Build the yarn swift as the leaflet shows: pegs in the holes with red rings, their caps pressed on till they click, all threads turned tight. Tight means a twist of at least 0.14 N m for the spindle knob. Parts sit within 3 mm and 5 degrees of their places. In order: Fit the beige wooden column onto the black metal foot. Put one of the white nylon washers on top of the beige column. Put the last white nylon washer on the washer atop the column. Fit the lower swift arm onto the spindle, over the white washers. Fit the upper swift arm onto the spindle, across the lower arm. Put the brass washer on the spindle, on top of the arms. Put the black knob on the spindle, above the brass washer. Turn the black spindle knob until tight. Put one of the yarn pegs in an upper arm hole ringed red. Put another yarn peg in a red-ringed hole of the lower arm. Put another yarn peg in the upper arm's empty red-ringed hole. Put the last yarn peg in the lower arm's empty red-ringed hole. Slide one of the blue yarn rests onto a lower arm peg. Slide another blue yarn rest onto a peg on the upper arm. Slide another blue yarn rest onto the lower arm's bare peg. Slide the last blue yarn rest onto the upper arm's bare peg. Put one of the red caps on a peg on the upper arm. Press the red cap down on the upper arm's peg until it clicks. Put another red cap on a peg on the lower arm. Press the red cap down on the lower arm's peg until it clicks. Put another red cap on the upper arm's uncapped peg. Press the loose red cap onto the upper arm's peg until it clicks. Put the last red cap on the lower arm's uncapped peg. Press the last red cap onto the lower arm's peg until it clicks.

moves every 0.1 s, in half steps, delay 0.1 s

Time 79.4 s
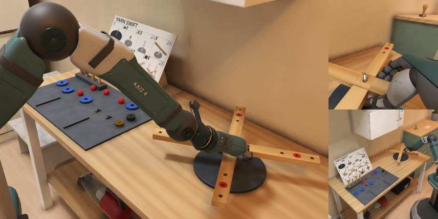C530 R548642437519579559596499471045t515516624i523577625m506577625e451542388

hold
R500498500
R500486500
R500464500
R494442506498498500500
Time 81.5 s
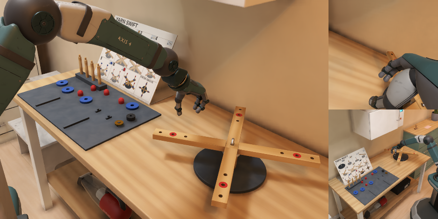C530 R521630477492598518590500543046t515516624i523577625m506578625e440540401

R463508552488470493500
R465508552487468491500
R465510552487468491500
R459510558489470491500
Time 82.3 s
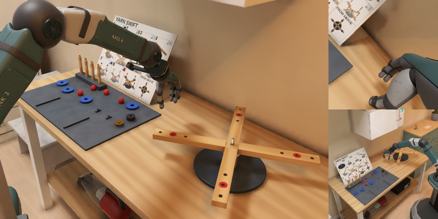C530 R503636501500600500563500578046t515516624i523577625m506578625e437546414

R485510519
R494502504500500500500
hold
R500500500500500500500
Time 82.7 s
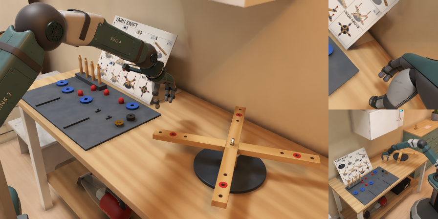C530 R501638505500600500561500579046t515516624i523577625m506578625e437548417

R500500500
hold
R500500500
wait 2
R502500498 B496500503
B486500511
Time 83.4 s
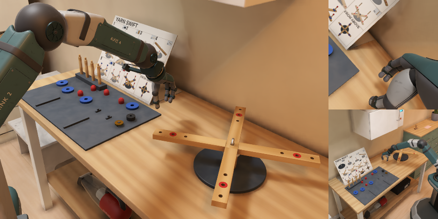C530 R501638505500600500561500579046t515516624i523577625m506578625e437548417

B472499521
R500498498 B458499530
B448498535
B443498539
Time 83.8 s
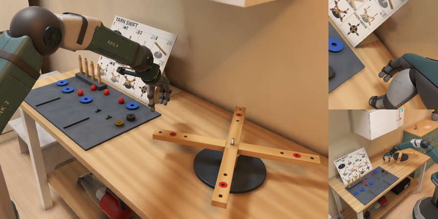C530 R496639499500600500556500583046t515516624i523577625m506578625e438548409

B443498540
R498500500 B446498537
B454499532
B466499523
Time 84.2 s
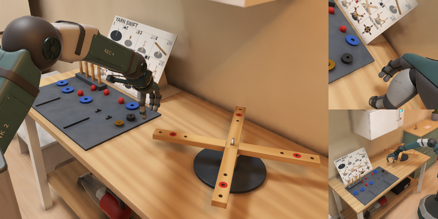C530 R488638487500600500545500589046t515516624i523577625m506578625e441548390

R500502502 B481500514
R500502502
hold
hold
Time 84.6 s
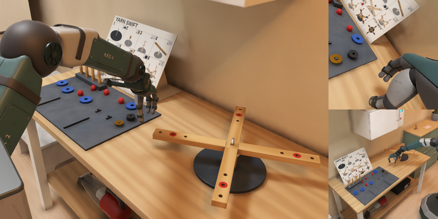C530 R487638483500600500543500591046t515516624i523577625m506578625e444548383

hold
Ri500501500
Rt500498501i500504501m500496499
Rt500490502i498513502m499483490
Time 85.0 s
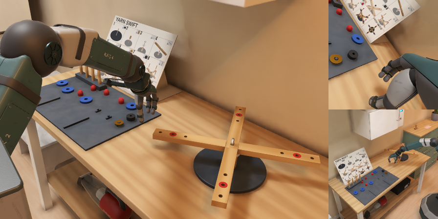C530 R487638483500600500543500590046t515516624i523577625m506578625e444548383

Rt500480501i495518501m499469471
Rt500478499i494522498m500471460
Rt500482497i494516496m501486465
Rm501498480
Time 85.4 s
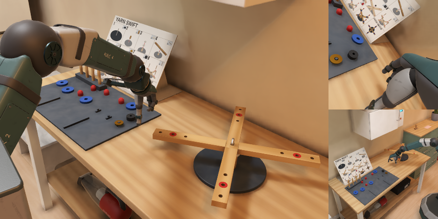C530 R487638483500600500543500591062t515495625i518600626m505545591e444548383

Rm501498492
Rm500499495
Rt500503501i499495502m500499496
Rt500511501i499481497
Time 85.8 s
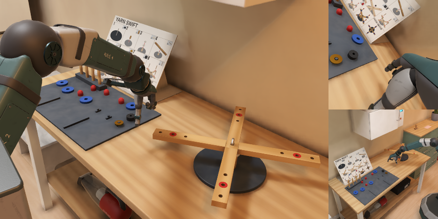C530 R487638483500600500543500591071t515488623i516605623m506543576e444548383

Ri500483497
Rt500512500i500488494
Rt500509495i501488484
Rt500511489i501489487
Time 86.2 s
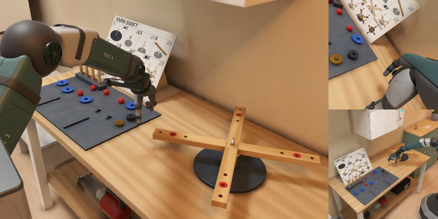C530 R487638483500600500543500591048t515502624i515586620m506544574e444548383

Rt501512483i501496492
Rt501510486i501499497
Rt500504497i501497498
Rt499498501i500500499
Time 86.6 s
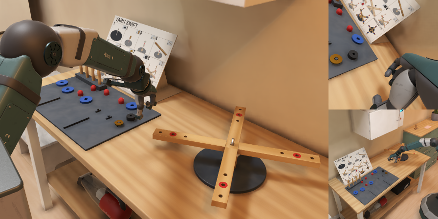C530 R487638483500600500543500591030t516515609i516577609m506544574e444548383

Rt500502499i500497499
Rt500509496i500493498m500500497
Rt501503497i500500501m500499500
Rt500501498i500500501m500500501
